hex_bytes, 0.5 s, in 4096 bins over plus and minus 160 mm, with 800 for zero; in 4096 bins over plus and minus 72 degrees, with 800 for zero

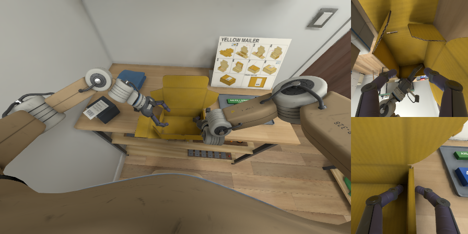R 153 568 353, 4 66 75, 100 0 -6, 25, tips 0 -22 146, 0 20 146. L -42 484 308, 66 75 1, 10 -10 99, 59, tips 0 40 146, 0 -36 146. Base. Head 5 57. Camera 601, 0 84 54, 100 0 0

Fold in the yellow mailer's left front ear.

8057F17F87FD8037FDCC7800800800800800800CBA80E75C7C973372675F8008288008007B6803800800800800800
